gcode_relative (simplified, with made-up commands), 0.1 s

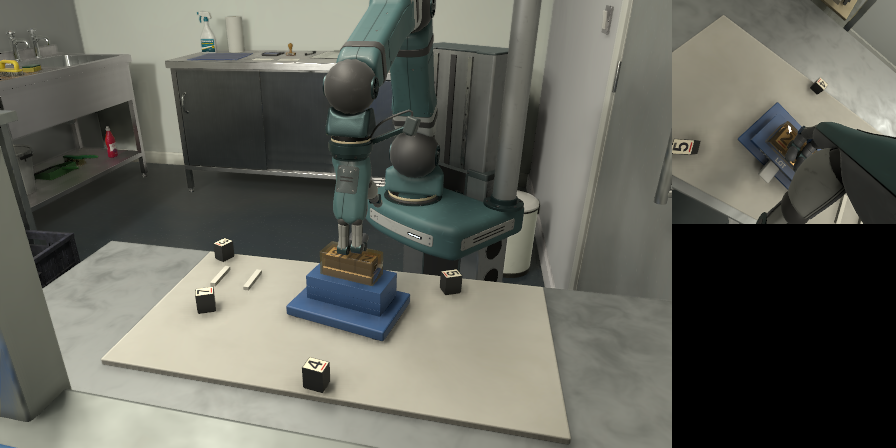R 411 247 952, -50 -27 -82, 72 39 -57, 66, tips 15 -10 124, 23 72 100, 4 70 102. Base. Camera 915 849 1321, -54 -73 -41, -80 60 -2

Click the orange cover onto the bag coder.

G91 G1 X0.0 Y0.0 Z-1.5 A0.0 B0.0 C0.0 S67.8
